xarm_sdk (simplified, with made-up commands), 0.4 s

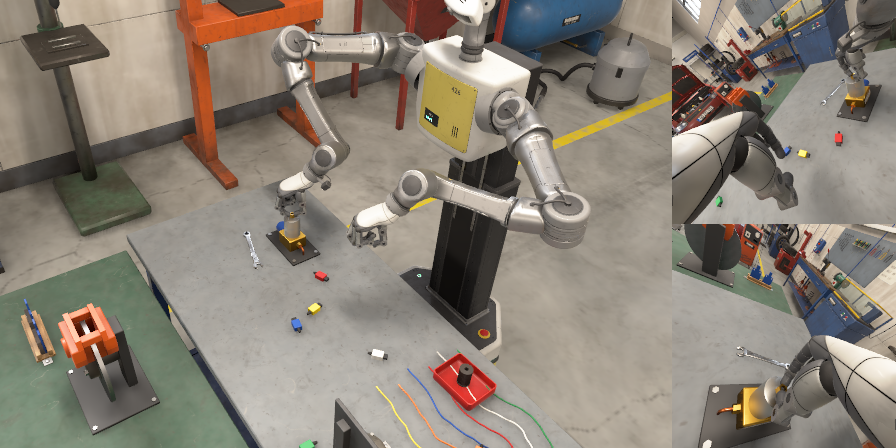R 602 -110 119, 0 1 -100, 83 -56 -1, 0, tips 18 38 122, 19 61 123, 7 48 68, -11 47 60. L 573 223 227, 0 0 -100, -86 50 0, 12, tips 16 -31 122, 18 -70 123, 7 -47 80, -11 -44 71. Base. Camera 1364 1169 1299, -46 -63 -63, -82 57 3
right.set_servo_cartesian([601.9, -109.8, 119.3, -179.7, -0.2, 55.6])
right.set_gripper_position(1)
right.move_thumb(17.6, 38.1, 121.8)
right.move_index(19.1, 60.7, 123.0)
right.move_middle(7.4, 48.1, 68.1)
right.move_ring(-10.6, 46.9, 60.1)
left.set_servo_cartesian([573.5, 223.4, 227.3, 180.0, 0.1, -120.2])
left.set_gripper_position(96)
left.move_thumb(16.4, -30.7, 122.1)
left.move_index(18.1, -70.4, 123.3)
left.move_middle(6.8, -46.9, 80.2)
left.move_ring(-10.8, -43.5, 71.4)
base.move(0.0, 0.0, 0.0)

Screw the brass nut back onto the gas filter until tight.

right.set_servo_cartesian([601.6, -109.3, 118.4, -179.7, -0.1, 47.1])
right.set_gripper_position(0)
right.move_thumb(20.6, 66.8, 107.8)
right.move_index(25.1, 35.6, 105.9)
right.move_middle(7.4, 48.1, 68.0)
right.move_ring(-10.6, 47.0, 60.1)
left.set_servo_cartesian([573.1, 224.0, 227.2, 180.0, 0.2, -120.2])
left.set_gripper_position(100)
left.move_thumb(16.2, -30.3, 122.3)
left.move_index(17.2, -70.7, 123.7)
left.move_middle(7.0, -46.5, 80.4)
left.move_ring(-10.8, -43.7, 70.9)
